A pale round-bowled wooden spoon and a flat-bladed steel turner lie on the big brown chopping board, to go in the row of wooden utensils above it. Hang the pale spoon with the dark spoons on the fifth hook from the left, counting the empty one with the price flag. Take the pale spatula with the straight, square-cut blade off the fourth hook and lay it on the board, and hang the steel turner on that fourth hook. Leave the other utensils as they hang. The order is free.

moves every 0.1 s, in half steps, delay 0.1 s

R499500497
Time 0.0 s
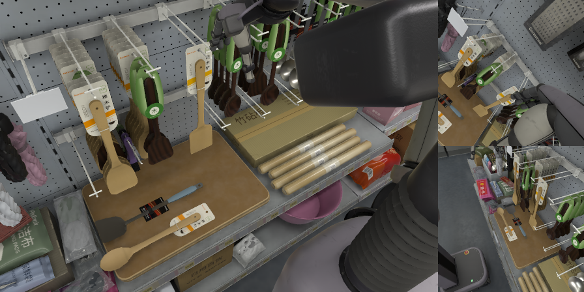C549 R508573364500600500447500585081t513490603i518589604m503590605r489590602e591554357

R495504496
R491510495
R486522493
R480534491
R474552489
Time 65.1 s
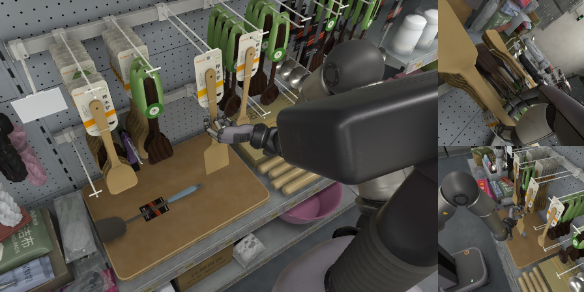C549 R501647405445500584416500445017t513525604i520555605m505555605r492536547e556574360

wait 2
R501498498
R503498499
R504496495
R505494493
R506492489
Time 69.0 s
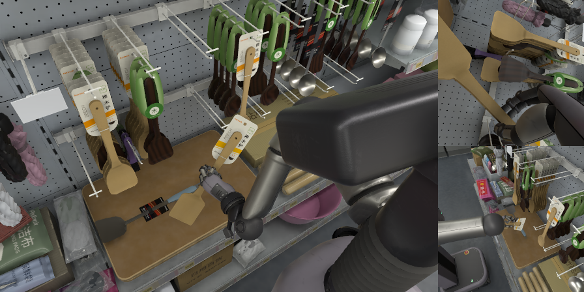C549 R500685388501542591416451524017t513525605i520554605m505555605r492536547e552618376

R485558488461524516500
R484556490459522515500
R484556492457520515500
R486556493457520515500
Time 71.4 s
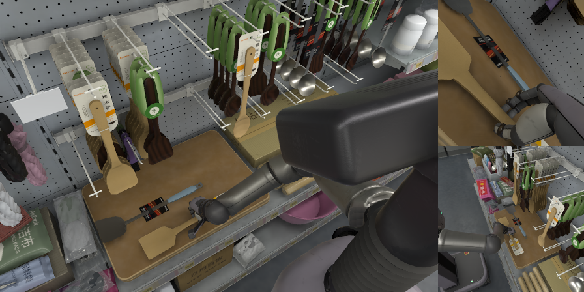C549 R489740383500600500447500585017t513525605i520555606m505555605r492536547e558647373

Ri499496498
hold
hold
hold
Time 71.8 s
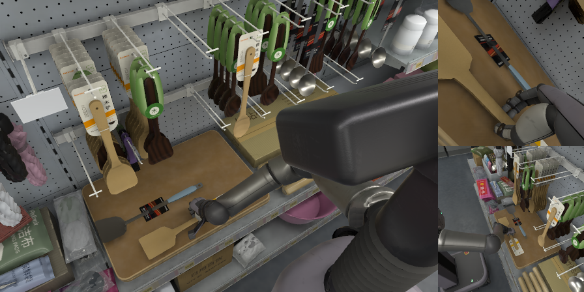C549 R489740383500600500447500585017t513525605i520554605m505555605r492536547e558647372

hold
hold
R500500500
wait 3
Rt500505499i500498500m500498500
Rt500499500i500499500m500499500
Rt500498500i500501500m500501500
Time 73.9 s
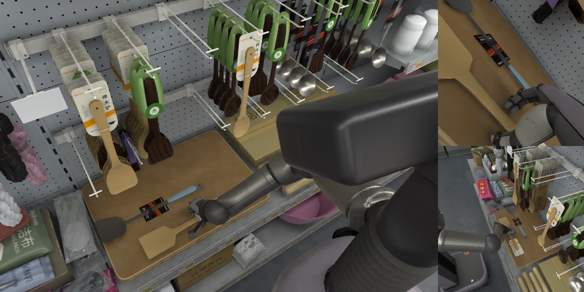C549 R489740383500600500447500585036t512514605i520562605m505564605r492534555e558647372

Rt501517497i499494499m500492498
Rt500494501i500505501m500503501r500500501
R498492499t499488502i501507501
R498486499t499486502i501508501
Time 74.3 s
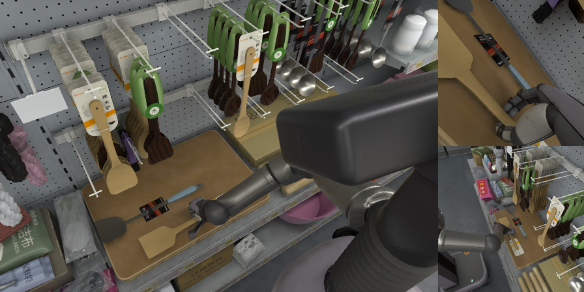C549 R489741383500600500447500585024t513523604i519559605m505560604r492534554e558647372

R500474500t500494500i501504500r500500501
R499462504t500499500i500501500
R493456514i500499500
R485456525
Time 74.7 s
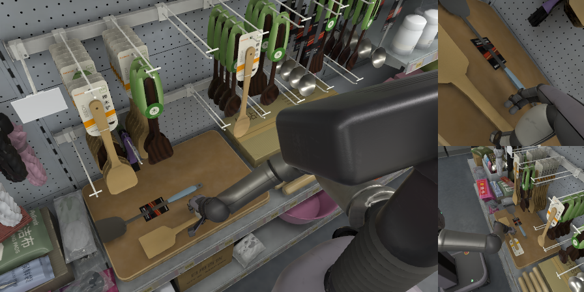C549 R489736384500600500447500585038t512514605i520565606m505564605r492534555e559645374

R474462544t500501500
R465470560e483484500
R457480576e468494493
R452486583500498500500e462500487
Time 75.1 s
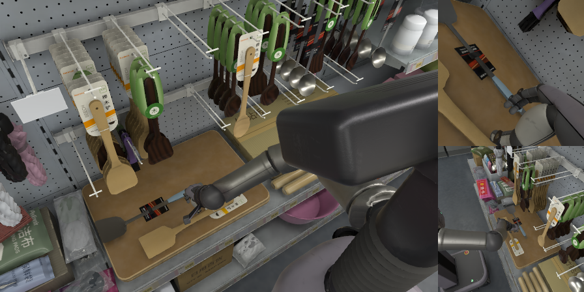C549 R485731391500600500447500585037t513515605i520564606m505564605r492534555e558641375

R455492580
R461494569
R471494553
R479494537
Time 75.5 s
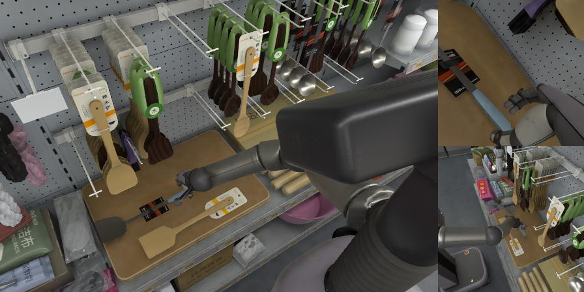C549 R478730404501600500446501584036t513515605i520564606m505564605r492534555e551641372

hold
R495498509
hold
hold
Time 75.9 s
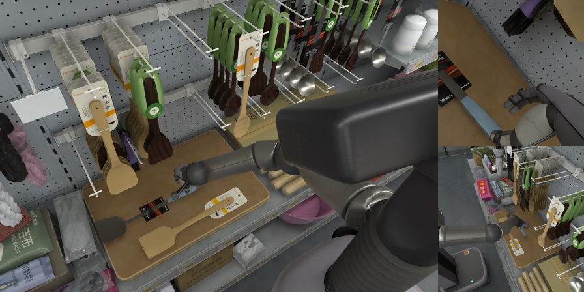C549 R476729408500600500446500584036t513515605i520564606m505564605r492534555e548642371

hold
R499502497
R499508497
R499518497
R501526498
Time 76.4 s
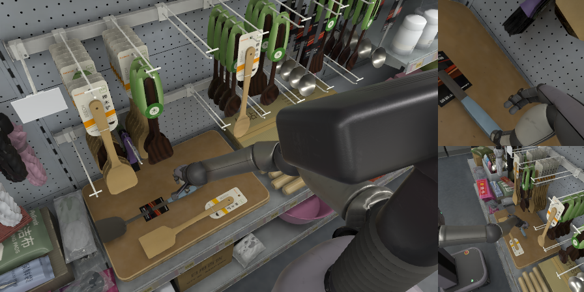C549 R476730408500600500446500584036t513515605i520564606m505564605r492534555e547642370

R501534498
R499538496
R499538496
R499532497
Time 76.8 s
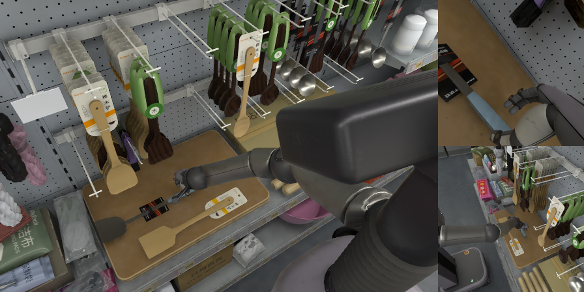C549 R476736408500600500446500584036t513515605i520564606m505564605r492534555e545646368

R499524497
R501518498
R499512497
R500508500
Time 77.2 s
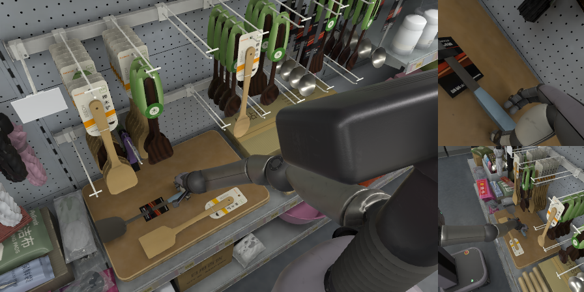C549 R476740407500600500446500584036t513515605i520564606m505564605r492534555e543650365

hold
hold
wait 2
Rt500506500i500494500m500495500
hold
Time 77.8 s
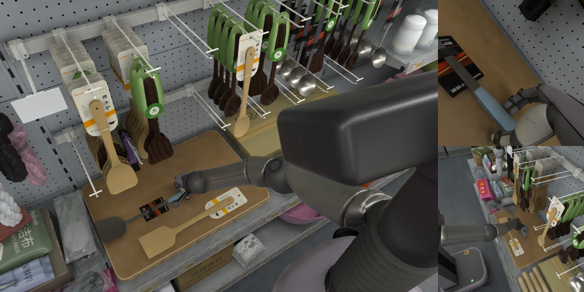C549 R476740408500600500446500584037t513514605i520563606m505564605r492534555e543650364

Rm500495500
Rt500506500i500493500m500495500
Ri500494500m500495500
Rt500506500i500494500m500495500
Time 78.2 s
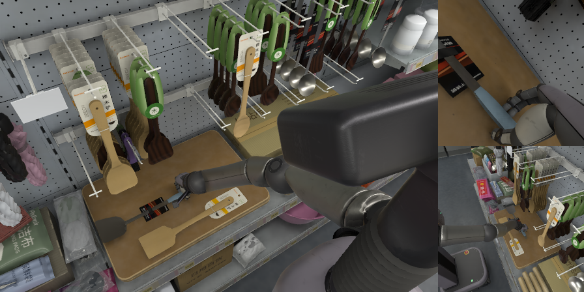C549 R476740407500600500446500584026t512518605i520556606m505557605r492534555e543650364

R501504498t500507500i500493500m500495500
Rt500507499i500493499m500495500
Rt500508499i499499499m500495500
Rt500504499i499498499m500499500
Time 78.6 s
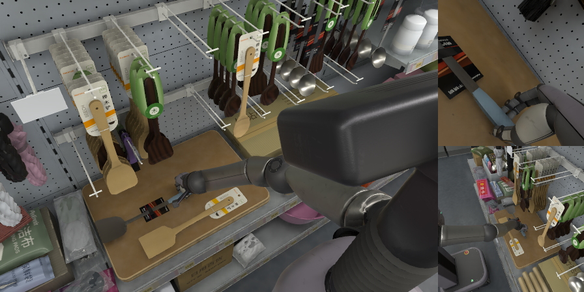C549 R476740408500600500446500584017t513521605i521551606m505552606r492534555e543650364

Rt501509498i499495499m500498499
Rt501513497i499492499m500496498r500500498
Rt501514497i499492498m500495498
Rr500500497
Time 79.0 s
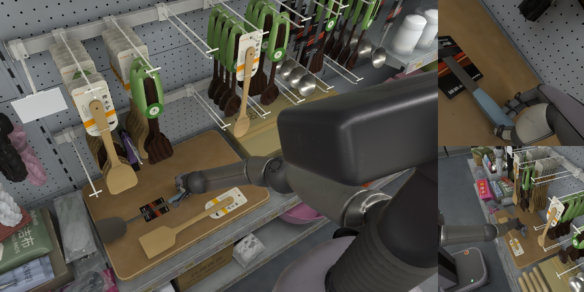C549 R476740408500600500446500584016t513523605i520550606m506551606r492534554e543650364

hold
Rm499495498r500500498
hold
Rt501513496r500500498
hold
R501500496
R501494496503500497500r500500498
R506482494508502494500
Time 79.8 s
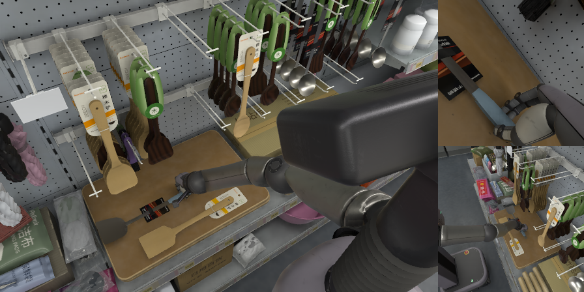C549 R476740408500600500446500584015t512523605i520550606m505551606r492534550e543650364

R509468493514502490500
R515452488525504490500
R519442481533506490500t501513497r500501499e526462530
R524434474541506493500e524462529
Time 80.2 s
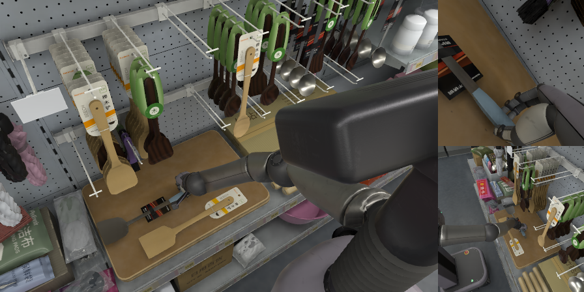C549 R477737407505600507447497585015t512523605i520550606m505551606r492534549e544646367

R528430469546506495500
R531428466549506494500
R530426462549506494500r500501499
R532422462549504492500
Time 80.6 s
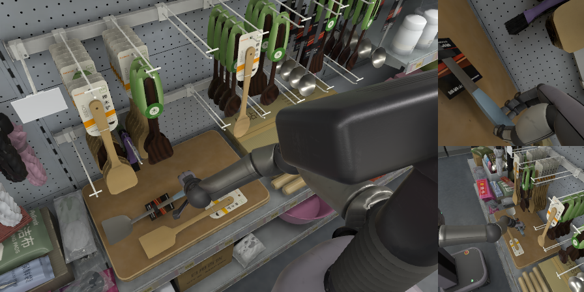C549 R482726403509595530450478584015t512523605i520550606m505551606r492535548e547640371

R531418464550502490500
R531418466551500488500
R527418471549496487500e489470502
R522420478547492487500e491474501
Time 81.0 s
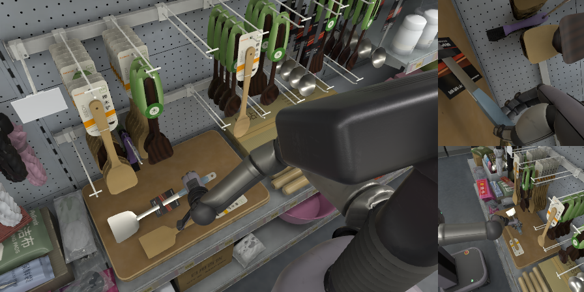C549 R487713398514582555449459575015t512523605i520550606m505551606r492536547e546635372

R520422484545486486500
R518424491545482486500
R516430495543478485500
R513434498543476485500
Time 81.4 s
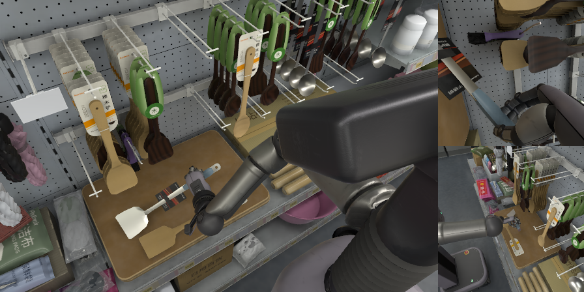C549 R490700396515564575441445559015t512523605i521550606m505551606r492536547e545630373

R513436500541476485500
R512440502539474484500
R512442502539472484500
R512446502538470483500
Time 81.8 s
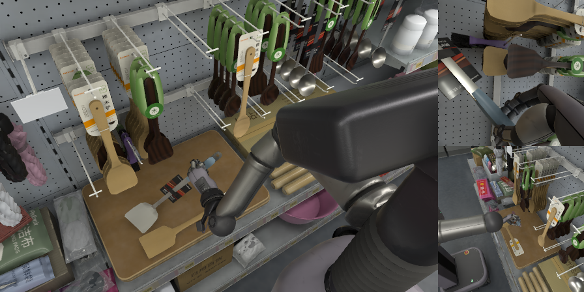C549 R492689397508544589429439536015t512523605i521550606m505551606r492536547e544623373

R512450502538470483500
R508454501536468483500
R507456498534468482500
R507458498532468479500
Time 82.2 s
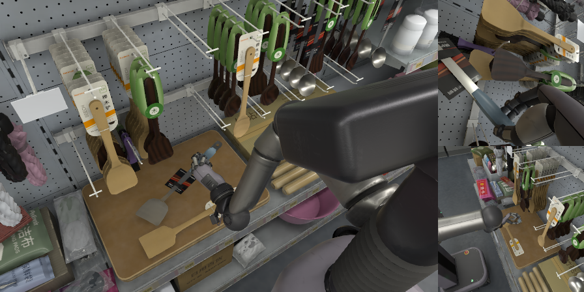C549 R494680398495524597420441510015t513523605i521550606m505551606r492536547e543615373

R505460498531468479500
R504462499529468476500
R504462499528470474500e494450485
R506460502528472469500e499442485
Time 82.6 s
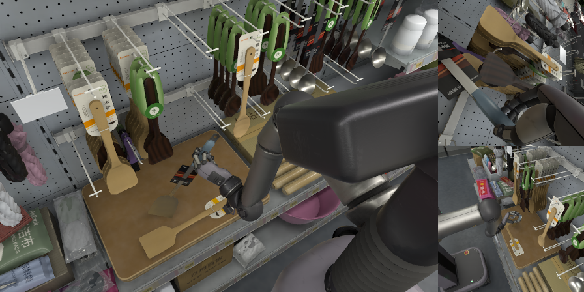C549 R494673398479509597414452485015t513523605i521550606m505551606r492536547e542608371

R508456503524472466500
R509448505523474465500
R513442506521474465500
R514434509519476464500m500494497r500501500
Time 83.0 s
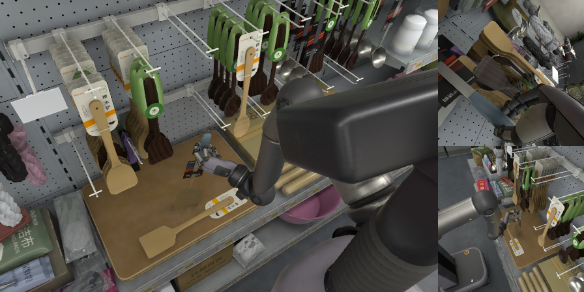C549 R494667398464500593411471465015t511523605i520549606m505552606r492536547e541597368

R516426510518476466500
R519414513514480471500
R521404514512484477500
R522390516507490486500
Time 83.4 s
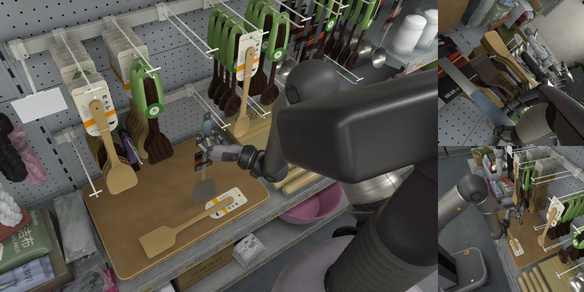C549 R496655400451499587413492451015t512522605i520549606m505551605r492536547e542582360

R522380516505494491500
R520376515
R519378513
R515392512
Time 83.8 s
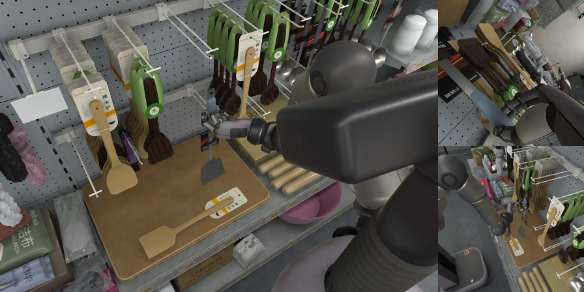C549 R500637403447500585415500447015t512522605i520550606m505551605r492536547e548567349

R512410508
R506436506
R503458503
R499478502
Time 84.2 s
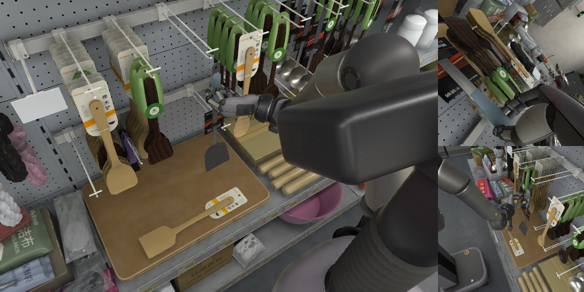C549 R502622405447500585415500447015t513522605i520550606m505551605r492536547e554558339

R498488499
hold
hold
hold
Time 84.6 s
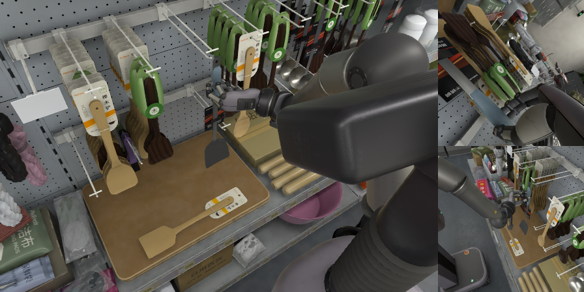C549 R502619405447500585415500447015t513522605i520550606m505551605r492536547e554557337

hold
hold
hold
R497498497
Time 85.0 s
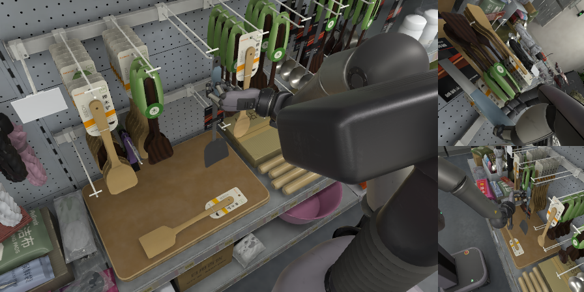C549 R502619405447500585415500447015t513522605i520550606m505551605r492536547e554557337

hold
hold
hold
hold
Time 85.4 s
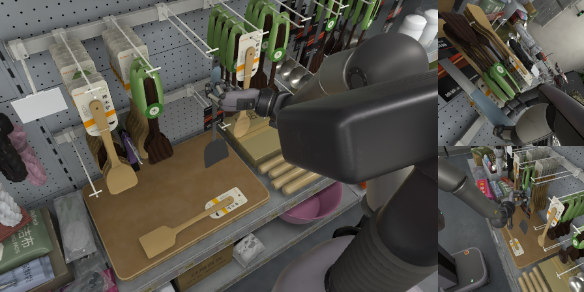C549 R502619405447500585415500447015t513522605i520550606m505551605r492536547e554557337

R495498502
R489496509
R485496514
R484496516
